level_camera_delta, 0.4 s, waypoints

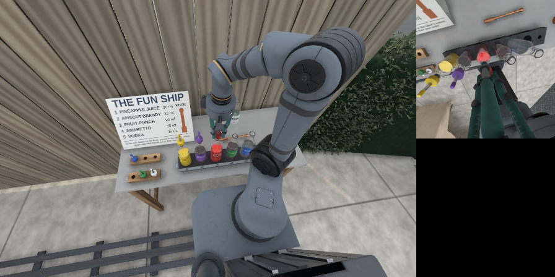R 43 565 392, 0 100 0, 78 0 62, 30. Camera 839, 0 84 54, 100 0 0

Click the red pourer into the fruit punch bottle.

R499511500500500500488
